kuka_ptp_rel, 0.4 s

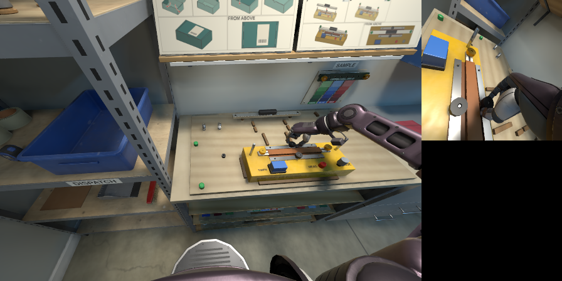R joints 79 77 -87 85 117 -56 -54, 479 -371 102, 0 0 -100, 64 77 0, 14, tips 14 21 105, 12 56 106, 5 38 58, -8 34 53, -18 34 48. Torso joints 688. Base. Camera 129 -9 546, 66 -4 -75, -7 -100 0

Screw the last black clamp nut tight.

PTP_REL {A1 0.00, A2 -0.03, A3 -0.01, A4 -0.05, A5 0.01, A6 -0.01, A7 -0.01}
GRIP(11.6)
SET_thumb({thumb_x -16.3, thumb_y 5.4, thumb_z 0.0})
SET_index({index_x 15.2, index_y -6.4, index_z 0.1})
